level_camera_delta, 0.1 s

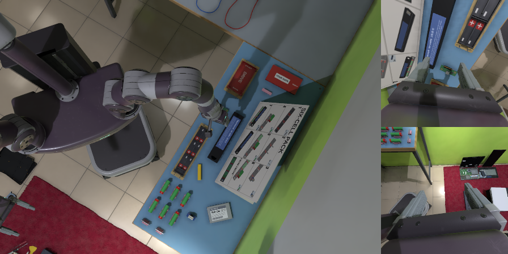R -621 1346 -140, 55 73 -40, -43 -15 -89, 94. L 131 1438 263, 24 97 -6, -90 24 37, 70. Base. Camera 1537, 1 99 16, 100 -1 0

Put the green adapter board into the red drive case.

R500500500 L508492512515502512500 B500500500
